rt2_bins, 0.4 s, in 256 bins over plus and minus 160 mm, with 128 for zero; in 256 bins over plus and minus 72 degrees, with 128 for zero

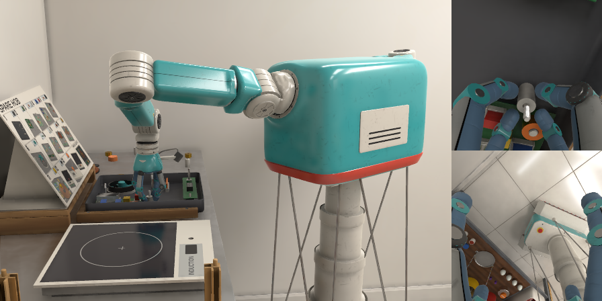R 391 -302 927, -1 1 -100, -93 37 1, 126, tips 0 -73 123, 72 0 123, 0 72 123, -72 0 123. L 309 452 841, 0 1 -100, -86 -50 -1, 27, tips 0 20 123, 20 0 123, 0 -20 123, -21 0 123. Base. Camera -899 1040 1296, 79 -56 -24, -58 -82 0

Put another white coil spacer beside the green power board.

0 128 128 128 128 128 128 0 128 128 128 128 128 128 128 128 128 128 128 128 128 128 159 128 128 130 199 128 128 128 128 128 128 128 128 128 128 128 128 128 128 128
